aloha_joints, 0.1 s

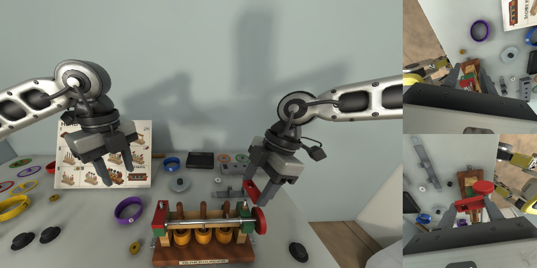R joints 128 24 -122 102 -45 63 123, 396 -42 206, -10 23 -97, -91 -41 0, 61. L joints 97 71 -68 125 -71 111 -47, 319 280 250, 0 0 -100, 96 -27 0, 43. Torso joints 372. Base. Camera 129 24 477, 87 23 -44, 26 -97 0
[1.694, 1.233, -1.192, 2.181, -1.234, 1.944, -0.822, 0.39, 2.238, 0.422, -2.134, 1.784, -0.777, 1.091, 2.153, 0.55, 0.372, 0.000, 0.000, 0.000]

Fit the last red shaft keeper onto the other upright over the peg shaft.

[1.693, 1.233, -1.192, 2.181, -1.234, 1.944, -0.823, 0.39, 2.291, 0.411, -2.138, 1.868, -0.761, 1.030, 2.304, 0.47, 0.372, 0.000, 0.000, 0.000]
